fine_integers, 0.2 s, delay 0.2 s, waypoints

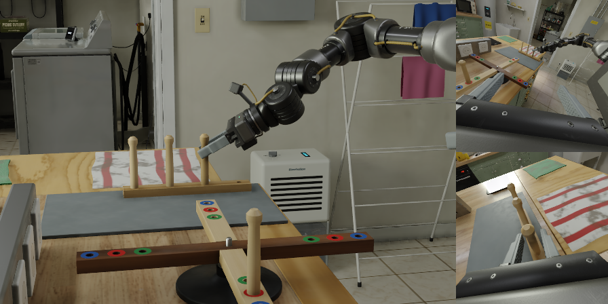R 583 -557 1015, 80 -29 -52, -34 -94 0, 34. L 423 188 1199, 23 -94 -24, -97 -25 4, 110. Camera 1012 909 1389, -30 -92 -24, -95 31 0
58278,-55651,101519,25593,-4485,14353,3447,42301,18751,119918,16053,-11982,12114,11000

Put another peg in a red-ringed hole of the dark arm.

58951,-55904,97549,25578,-4442,14417,3447,42265,18789,119921,16025,-11998,12102,11000
